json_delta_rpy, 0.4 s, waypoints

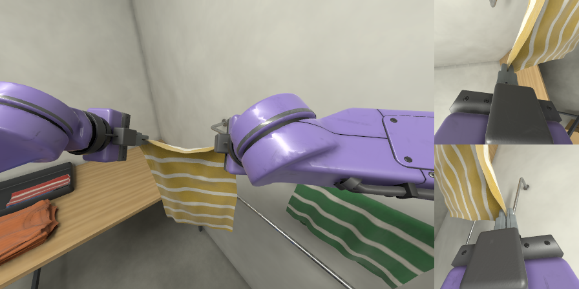R 441 -29 1395, 85 15 -51, 52 -7 85, 5. L 471 196 1397, 84 -12 -53, -53 7 -85, 2. Base. Head 0 30. Camera 142 -1 1572, 87 0 -50, 0 -100 0

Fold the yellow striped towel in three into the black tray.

{"right": {"position": {"x": -1.8, "y": 0.8, "z": 0.7}, "rotation": {"roll": -0.1, "pitch": -0.2, "yaw": -0.5}, "grip": 0.00}, "left": {"position": {"x": -0.2, "y": 0.5, "z": 0.6}, "rotation": {"roll": -0.1, "pitch": 0.0, "yaw": -0.5}, "grip": 0.05}, "base": {"forward": 56.8, "left": 6.9, "turn_left": 14.4}}
